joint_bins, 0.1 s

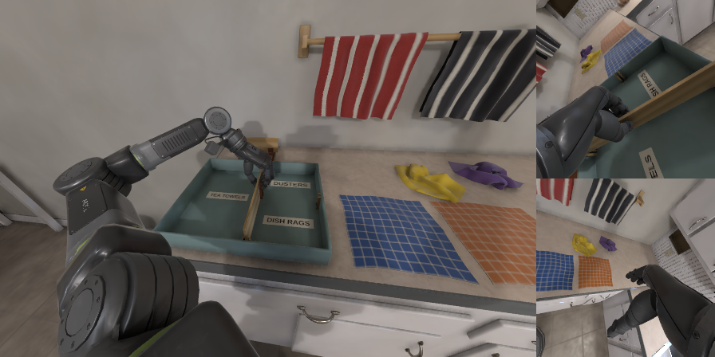R joints -21 147 74 63 111 -102 28, 417 -248 489, 0 0 -100, 100 0 0, 96, tips 15 -12 123, 21 106 124, 4 106 125, -13 107 122, -28 104 102. L joints 126 95 -109 110 115 -74 -36, 358 398 83, 0 -1 -100, -62 79 -1, 4, tips 15 -37 123, 20 -57 125, 4 -54 124, -11 -52 121, -28 -54 109. Torso joints 294. Base. Head 45 35. Camera 72 64 434, 56 58 -60, 71 -71 -3

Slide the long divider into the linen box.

128 128 128 128 128 128 128 255 128 128 128 128 128 128 128 128 128 128 128 128 128 128 128 127 128 128 129 128 129 128 0 128 128 128 128 128 128 128 128 128 127 126 128 128 128 128 128 128 128 128 128 128
